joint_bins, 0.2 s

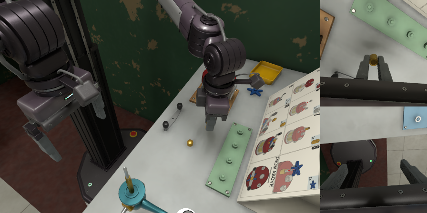R joints -49 -8 9 133 -14 -83 2, 209 -244 177, 0 0 -100, 0 -100 0, 110. L joints 5 -2 -34 74 -2 -80 61, 406 7 65, 0 1 -100, 42 -91 -1, 16. Torso joints 915. Base. Camera 485 -369 489, -39 60 -70, 86 51 -3

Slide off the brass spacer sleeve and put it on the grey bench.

128 128 128 128 128 128 128 255 144 118 122 94 120 144 118 0 128 128 128 128
